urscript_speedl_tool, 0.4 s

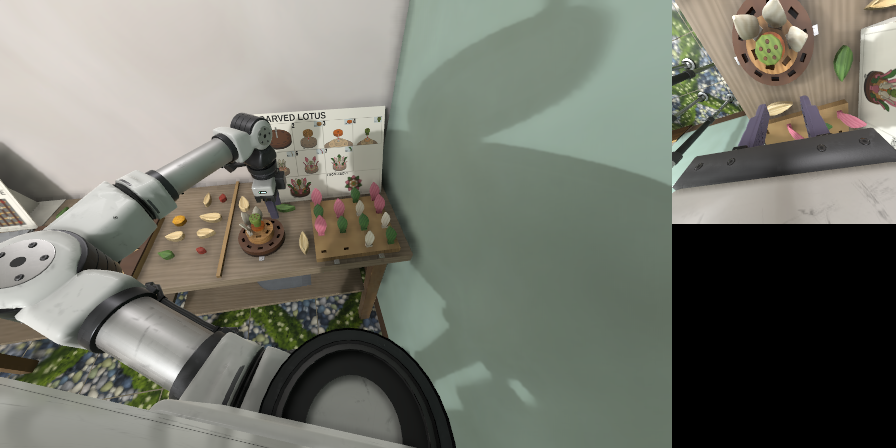R -172 453 451, 2 100 0, -6 0 100, 44. Base. Camera 1390, 0 76 65, 100 0 0

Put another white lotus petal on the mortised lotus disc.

speedl(in_tool([-0.272, 0.096, 0.004, 0.02, 0.01, 1.60]), a=5)
rq_move(152)
set_base([0.000, 0.000, 0.000])
